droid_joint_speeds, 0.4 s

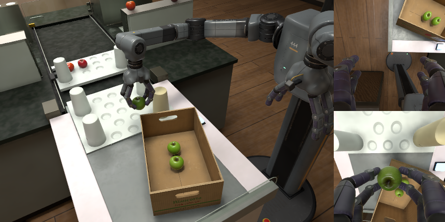R joints 79 51 -67 69 -99 95 16, 726 -320 227, 8 8 -99, -100 0 -8, 44, tips 23 -31 175, 22 33 175, -22 31 175, -22 -30 175. L joints 113 70 -82 116 -69 112 -38, 420 226 423, 0 0 -100, 0 -100 0, 151, tips 22 88 176, 22 -88 176, -22 -88 176, -22 88 176. Torso joints 716. Camera 1027 564 958, -34 -68 -65, -88 48 -4

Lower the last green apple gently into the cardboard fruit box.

[0.07, -0.25, -0.09, 0.21, 0.01, 0.02, 0.46, 0.81, 0.000, 0.000, 0.000, 0.000, 0.000, 0.000, 0.000, 0.000, 0.000, 0.000, 0.000, 0.000, 0.00, 0.00, 0.00, 0.00, 0.00, 0.00, 0.00, 0.00, 0.000, 0.000, 0.000, 0.000, 0.000, 0.000, 0.000, 0.000, 0.000, 0.000, 0.000, 0.000, -0.001]
